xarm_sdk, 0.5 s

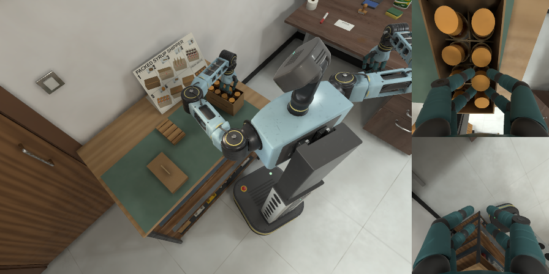R 189 -647 169, 0 0 -100, -95 32 0, 20, tips 19 -18 131, 19 18 131, -19 18 131, -19 -18 131. L 501 15 132, -1 1 -100, 38 -93 -1, 18, tips 19 18 130, 19 -17 131, -19 -14 131, -19 15 131. Base. Camera -236 411 1148, 46 -12 -88, -46 -88 -12
right.set_servo_cartesian([189.0, -647.1, 168.9, 179.8, -0.1, -108.4])
right.set_gripper_position(153)
right.move_thumb(18.5, -18.0, 130.9)
right.move_index(18.6, 18.3, 131.3)
right.move_middle(-18.6, 17.8, 131.2)
right.move_ring(-18.6, -17.9, 131.1)
left.set_servo_cartesian([500.7, 14.9, 131.6, -179.5, 0.4, 22.1])
left.set_gripper_position(140)
left.move_thumb(18.8, 17.8, 130.0)
left.move_index(18.6, -16.9, 130.9)
left.move_middle(-18.6, -14.2, 130.9)
left.move_ring(-18.6, 15.4, 130.6)
base.move(0.0, 0.0, 0.0)

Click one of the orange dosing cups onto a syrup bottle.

right.set_servo_cartesian([189.4, -647.2, 168.7, 179.8, -0.1, -108.4])
right.set_gripper_position(154)
right.move_index(18.6, 18.4, 131.3)
right.move_middle(-18.6, 17.9, 131.2)
right.move_ring(-18.6, -18.0, 131.1)
left.set_servo_cartesian([536.2, 28.5, 154.1, -179.8, -5.6, 22.1])
left.set_gripper_position(106)
left.move_thumb(18.8, 16.8, 131.1)
left.move_index(18.6, -12.8, 130.9)
left.move_middle(-18.6, -11.2, 131.0)
left.move_ring(-18.6, 17.7, 130.7)
base.move(0.0, 0.1, 0.0)
